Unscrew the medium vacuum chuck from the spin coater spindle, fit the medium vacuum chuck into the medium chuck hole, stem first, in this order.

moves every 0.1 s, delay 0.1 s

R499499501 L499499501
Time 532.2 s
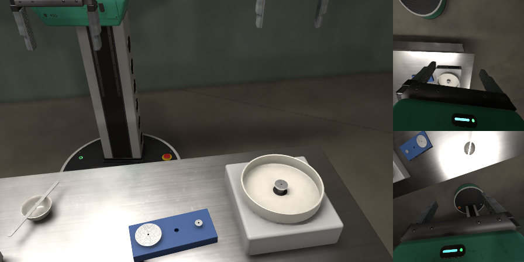C539 R438571400500600501400500499110e350514433 L547570426500600500600500501110e568523516

hold
L500499502
L502499502499501501500
L505500502499502502500e501503502
L507500502498503502500e501502504
L509500502497504502500e502505505
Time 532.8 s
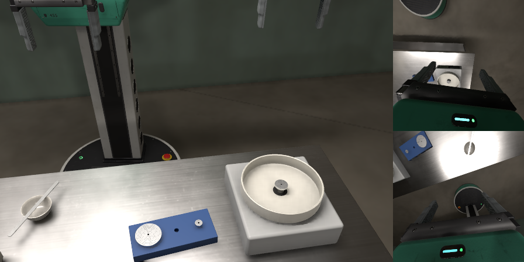C539 R438571400500600501400500499110e350514433 L549570426499600499600501499110e569525517

L510502502497505503500e503509505
L512504502497506504500e504513505
L513504501496507505500e504513506
L513506501496508505500e504514506
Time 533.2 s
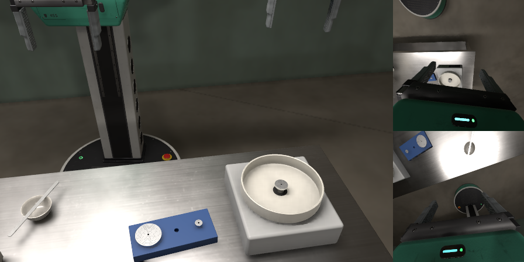C539 R438571400500600501400500499110e350514433 L553571426494600495600506492110e570529520

L513507500495509505500e504517506
L512509499494510506500e504520505
L511511498493511506500e503519503
L511512496493512506500e503521501
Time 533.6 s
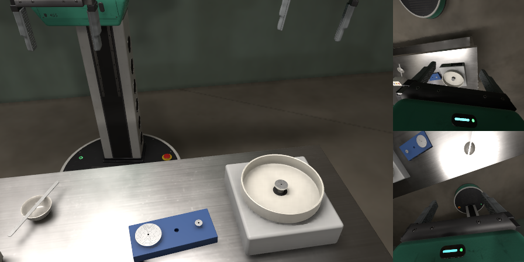C539 R438571400500600501400500499110e350514433 L559575425485598489597513478110e572538523

L509514494492514505500e503524498
L505515491491515505500e503527496
L502517489490516505500e503528492
L499517486490518505500e500532489
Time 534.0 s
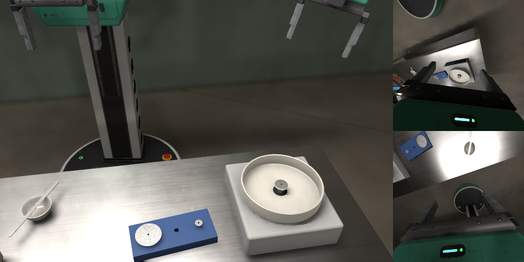C539 R438571400500600501400500499110e350514433 L563581422473595482589517457110e573547523

L495516482489519504500e500534484
L491515478488519503500e498532480
L487513474487520502500e497527476
L484510472486521502500e495524473
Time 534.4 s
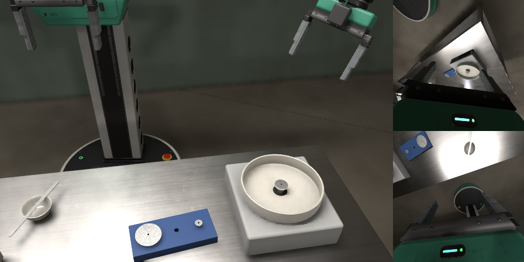C539 R438571400500600501400500499110e350514433 L562589413462589476572513432110e573559517

L480507469485522501500e493522469
L477506467485523499500e492516467
L475503466485523498500e491511466
L473501466485524496500e489509462
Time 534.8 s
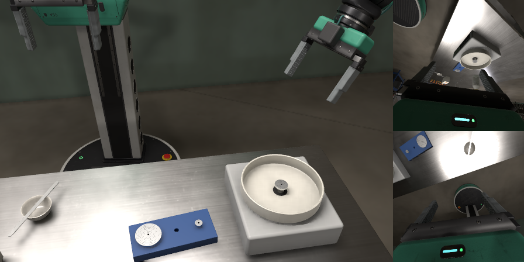C539 R438571400500600501400500499110e350514433 L554593399452584473546498411110e571567506

L472502467485525494500e488504462
L472504470486526492500e487500463
L474505473488528490500e486494464
L477508477489529488500e485492463
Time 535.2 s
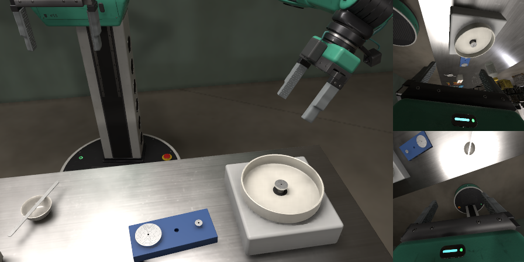C539 R438571400500600501400500499110e350514433 L543594385449582475509476403110e567568491

L480509480490530486500e485488466
L484510484491531485500e485485468
L489507487493530485500e485483471
L493504489494529485500e485481473
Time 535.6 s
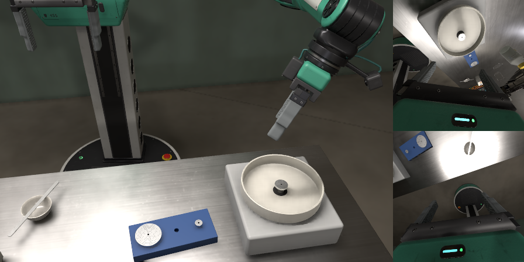C539 R438571400500600501400500499110e350514433 L535598375457589485461466414110e561563477

L497501490495528485500e485481476
Re502502499 L500497491496526486500e485480477
L502494492497524487500e485480480
L505492494498522487500e486480482
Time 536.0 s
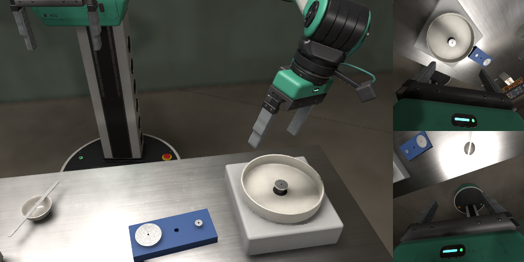C539 R438571400500600501400500499110e350514433 L534599370472596494424474441110e555555467

L507490495499520488500e487482486
L507489495499517490500e488483488
L506488496499515491500e489483489
L506489498500513492500e489485489
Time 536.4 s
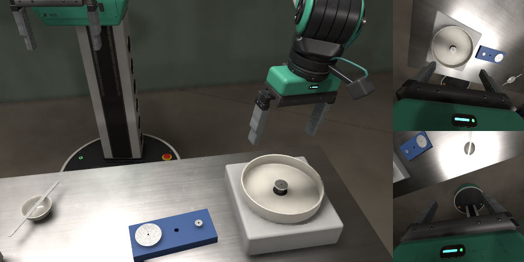C539 R438571400500600501400500499110e350513433 L537596367488599498406488467110e551547462

L506490498500510493500e491489492
L505491499500508494500e492492491
L504493500500506496500e494495494
L501495500500503498500e495498496
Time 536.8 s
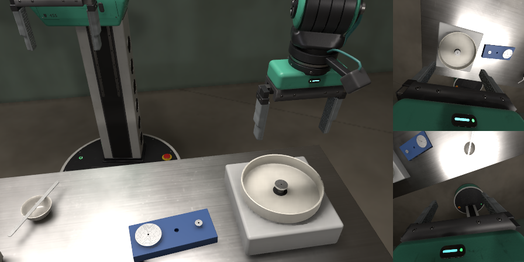C539 R438571400500600501400500499110e350514433 L540592366498600500402498483110e548541460

L500498501
hold
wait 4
L498497502
L497497503
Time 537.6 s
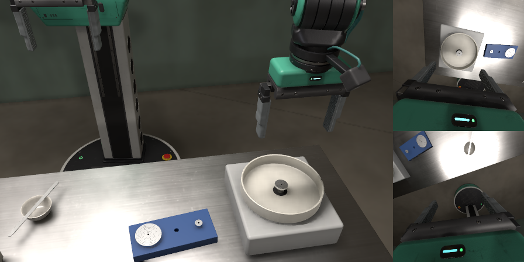C539 R438571400500600501400500499110e350514433 L540591366500600500401500485110e548540460

hold
hold
L499498501
hold
L498505501500500500460
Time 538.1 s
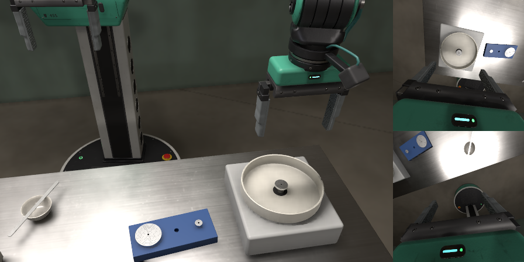C539 R438571400500600501400500499110e350514433 L540591366500600500401500485110e548540460

L498516502500500500460
L499531502500500500460
L500544502500500500460e499517496
L500547502500500499470
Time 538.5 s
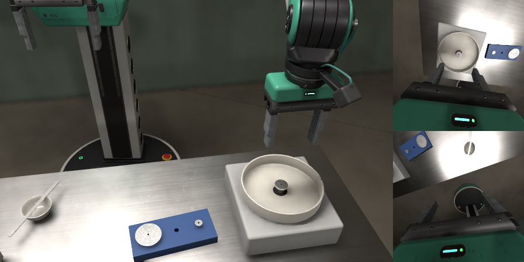C539 R438571400500600501400500499110e350514433 L540600366499600500401499485060e549543460

L499540502
L499528502
L499517502
L499509502
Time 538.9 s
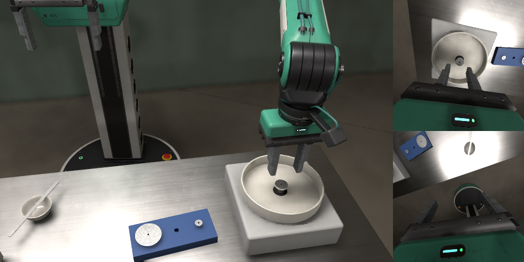C539 R438571400500600501400500499110e350514433 L540616366500600500401500486040e549550459

L499502501
hold
L499499501
hold
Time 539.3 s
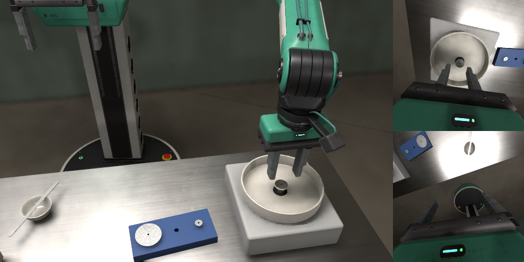C539 R438571400500600501400500499110e350514433 L540618366500600500401500486040e549551459

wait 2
L499500501
L498502500500501500500
L498508498500504500500
L498513497500506500500
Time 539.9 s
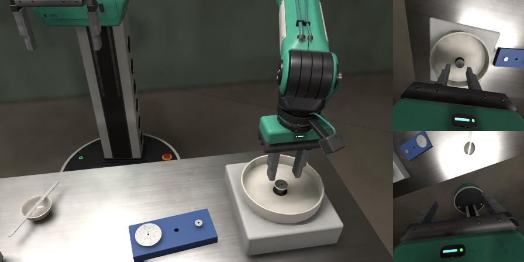C539 R438571400500600501400500499110e350514433 L540619366500600500401500486040e549551459

L498511498500505500500
L498506500
L499502501499501500500
L499500502
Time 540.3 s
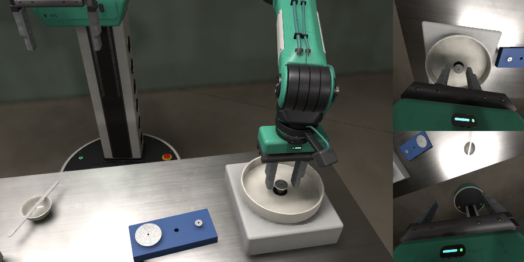C539 R438571400500600501400500499110e350514433 L539624364500600501400500493040e547554457

hold
L499499501
L499499500500500500460
hold
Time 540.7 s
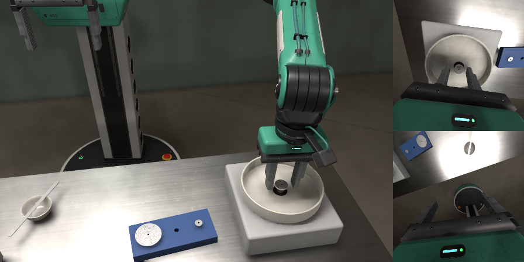C539 R438571400500600501400500499110e350514433 L540624365500600500400500493040e548554458

hold
hold
Re502502499 L500498502500497500500e496498496
L500498502500477499500e496496495
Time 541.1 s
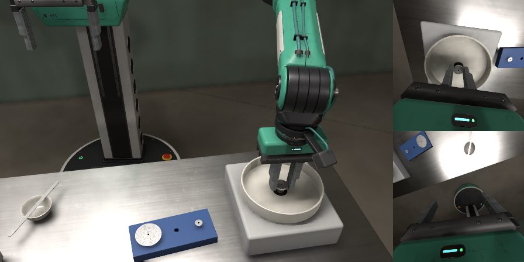C539 R438571400500600501400500499110e350514433 L539624364500600500400500493024e547554457

L499498502501456499500
L499498502501445500500
L499498502501443500500e496500496
L499498502501443499500
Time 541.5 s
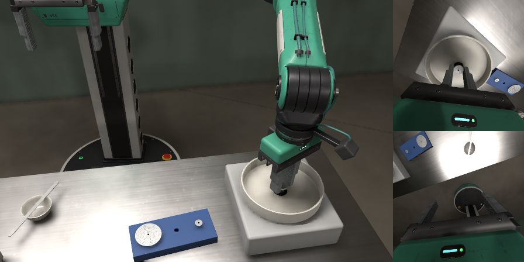C539 R438571400500600501400500499110e350514433 L539624364499600500424499435024e547553457

L499498501501443499500
L499498501501442499500e495499496
L499498501501444500500
L499498501501444500500e495497495
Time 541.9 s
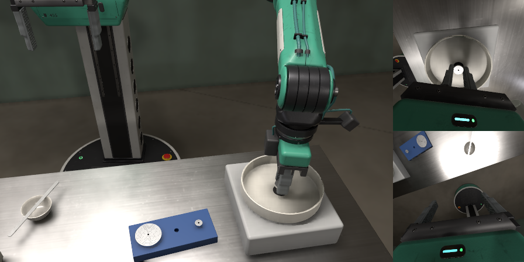C539 R438571400500600501400500499110e350514433 L539624365500600499498499400024e547552457

L499498501501444500500
L499498501501443500500
L499498501501442500500e495499494
L499498501501443500500
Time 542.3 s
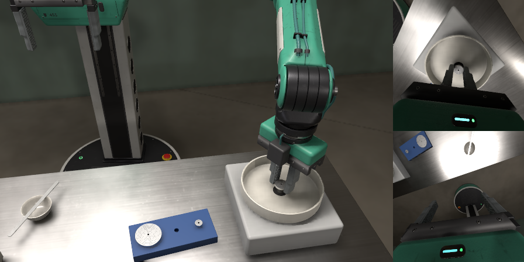C539 R438571400500600501400500499110e350514433 L539624365500600499572500431024e547551457

L499498501501443500500
L499498501501443500500e495499495
L499498501501443500500
L499498500500443500500
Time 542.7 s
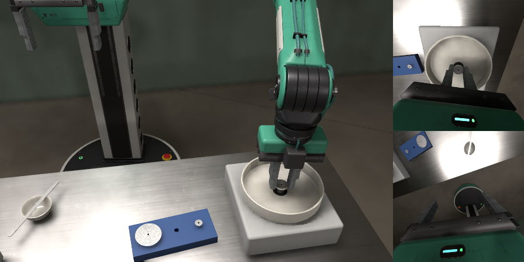C539 R438571400500600501400500499110e350514433 L539624365500600500600500507024e547550457

L500498500500443500500e496499496
L500498500500444500500
L500498501501443499500
L500498501501443499500e495498495
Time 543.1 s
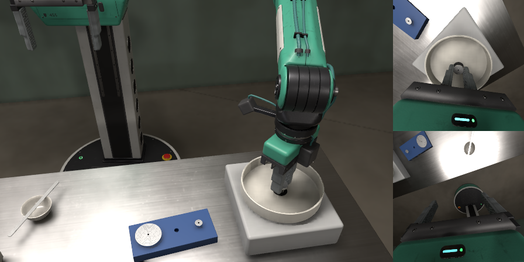C539 R438571400500600501400500499110e350514433 L539624365499600500561500579024e546549456

L500498501501443499500
L500498501500443499500e496498495
L500498501501443499500
L500498501501444499500e494497494
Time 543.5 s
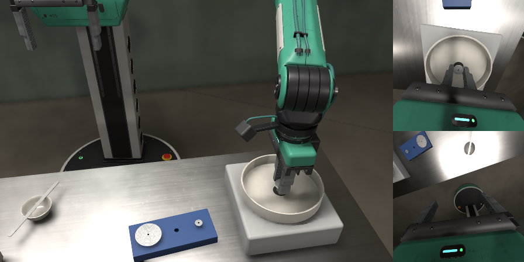C539 R438571400500600501400500499110e351514433 L539624365500600500483500599024e546548456

L500498501501442499500
L500498501501442499500
L500498501500447500500e496497496
L500498501500467500500
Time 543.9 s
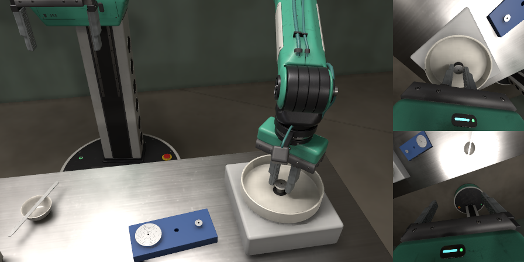C539 R438571400500600501400500499110e351514433 L539624364500600500415500553024e545546456

L500498502500487500500
hold
hold
L500498502500501500510
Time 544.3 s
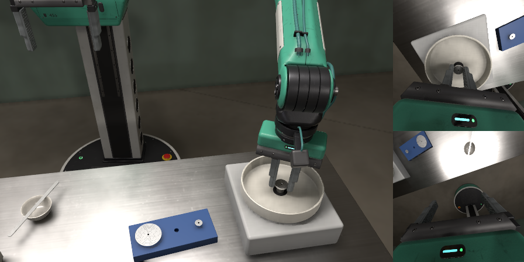C539 R438571400500600501400500499110e350514433 L539624364500600500406500535024e545545456

hold
hold
hold
L498499501500504499500
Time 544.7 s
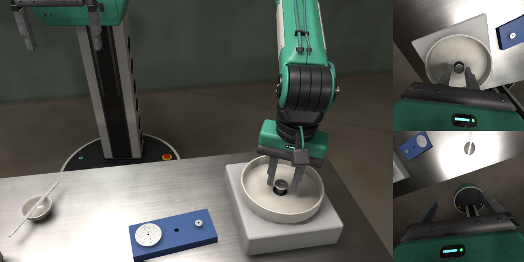C539 R438571400500600501400500499110e350514433 L540624365500600500406500535034e545545456

L498499501500523500500
L499499501500544500500
L500498501499555500500e498506497
L499498501499557500500
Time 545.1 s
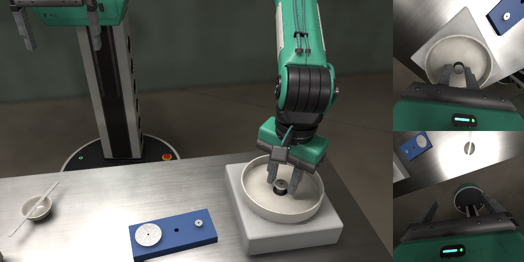C539 R438571400500600501400500499110e350514433 L540624365500600500430500571034e545546456

L498498502499557500500e498505496
L499498502499557500500
L499498501499557500500e498504498
L499499501500556500500
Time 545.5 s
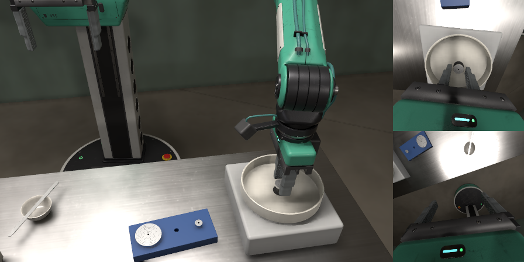C539 R438571400500600501400500499110e350514433 L540624365500600500506500600034e546548456

L498499501500557500500
L499499501500557500500e496504496
L499498502499557500500
L499497501499556500500
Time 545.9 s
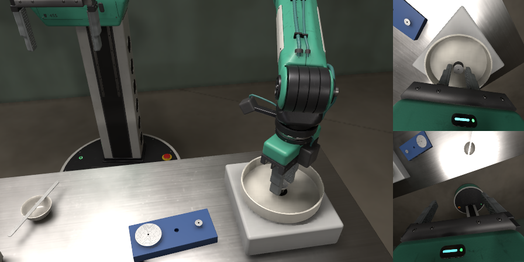C539 R438571400500600501400500499110e350514433 L540624364500600500578500563034e546549456

L499498502499557500500e498504497
L499499501500556500500
L499499501500557500500
L499499501499556500500e497503496
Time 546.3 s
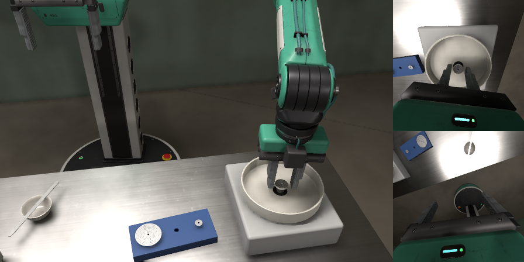C539 R438571400500600501400500499110e350514433 L539624365500600500599500484034e547550457

L499498501499556500500
L499498502499557500500
L499499502499558500500e498505498
L499499501499557500500
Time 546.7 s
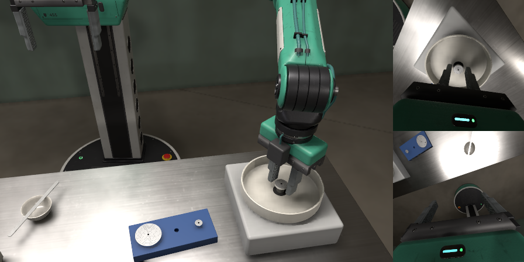C539 R438571400500600501400500499110e350514433 L539624365500600500554500416034e547551457

L499498501499557500500
L499498502500557500500e496502496
L499498501499557500500
L499498501499556500500
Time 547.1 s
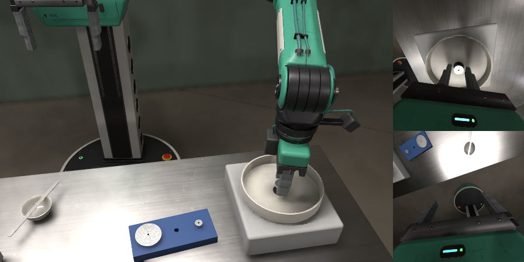C539 R438571400500600501400500499110e350514433 L539624365500600500474500403034e547552457

L500499502499557500500e498504498
L499498501499557500500
L499498501499557500500
Re502504499 L499499501499553500500e497503496
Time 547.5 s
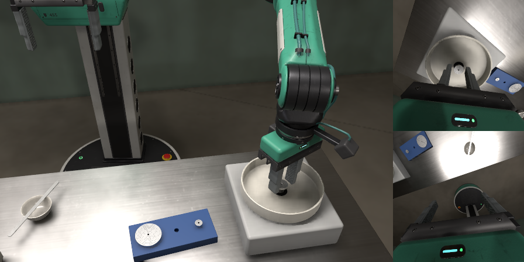C539 R438571400500600501400500499110e350513433 L539624364500600500411500455034e547553457

L499499501500534500500
hold
L499498502500502500500
L499498502500500500466
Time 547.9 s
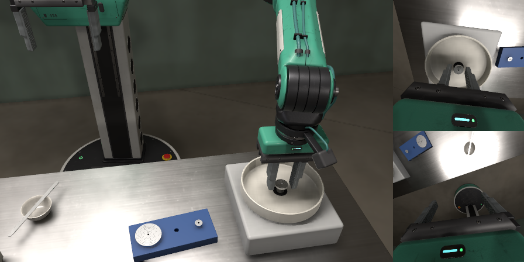C539 R438571400500600501400500499110e350514433 L539624364500600500400500494034e547553457

R499499502
hold
hold
L500499501500496500500
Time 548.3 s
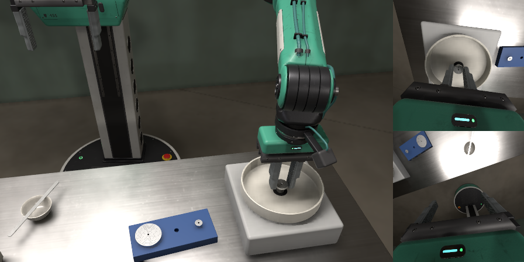C539 R438571400500600501400500499110e350514433 L539624365500600500400500494024e547553457

L500499501500476500500
L500499501500455499500e496499496
L500499501500445499500
L499499501501444499500
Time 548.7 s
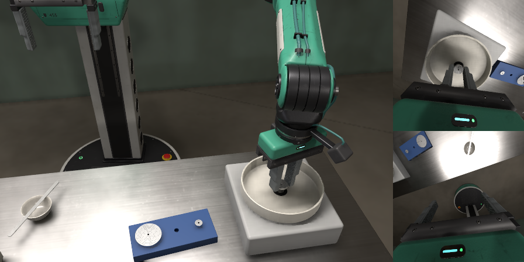C539 R438571400500600501400500499110e350514433 L539624365500600500412500452024e547553457

L500499501501443499500e495499496
L500499501501443499500
L500499501501443499500
Re502502500 L500498501501443499500e496499496
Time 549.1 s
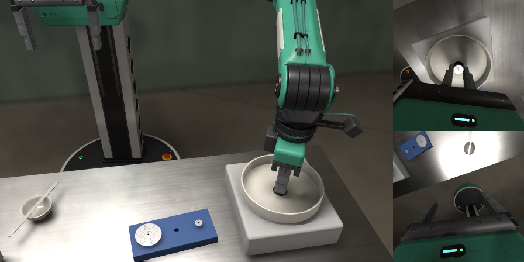C539 R438571400500600501400500499110e350514433 L539624365500600500477500403024e547552457

L500498501501443500500
L499498501501443499500e495497496
L500498501501443499500
L499498501501443500500
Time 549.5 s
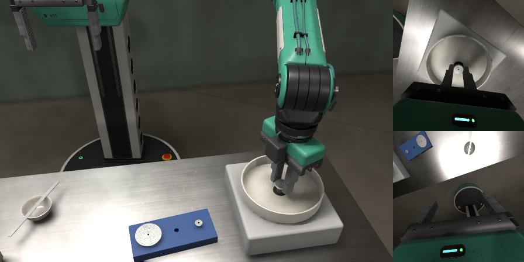C539 R438571400500600501400500499110e350514433 L539624365500600500556500417024e547551457

L500498501500443500500e497500496
L500498501501443500500
L500498501501443500500e495496496
L499498501501443500500
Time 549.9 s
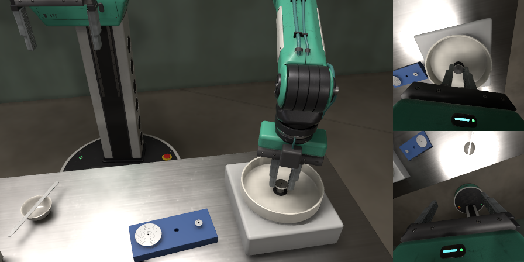C539 R438571400500600501400500499110e350514433 L539624365500600500599500486024e547551457

L499498501500442499500
L500498501500443499500e497499497
L500498501500443500500
L500498501501444500500e495497496
